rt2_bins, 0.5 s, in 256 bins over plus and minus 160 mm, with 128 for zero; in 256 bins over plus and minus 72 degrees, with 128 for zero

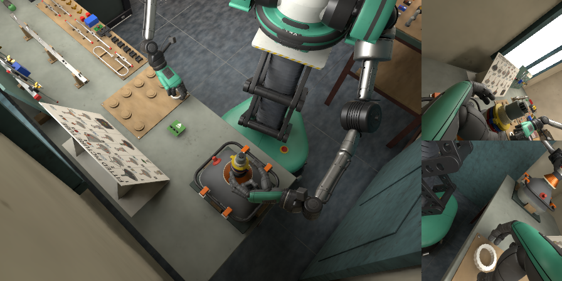R 281 -376 26, 1 0 -100, 31 95 0, 60, tips 15 9 125, 24 85 126, 6 84 125, -10 41 66, -22 39 59. L 571 32 239, -61 -79 -9, -79 59 19, 61, tips 15 -9 124, 23 -85 126, 7 -84 125, -10 -40 66, -22 -39 60. Base. Camera 932 95 1152, -40 -19 -90, -42 91 0

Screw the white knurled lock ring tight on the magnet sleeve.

0 128 128 121 128 128 128 93 128 128 128 128 128 128 128 128 128 128 128 128 128 128 128 121 119 128 128 128 128 93 128 128 128 128 128 128 128 128 128 128 128 128 128 128 128 128 128 128
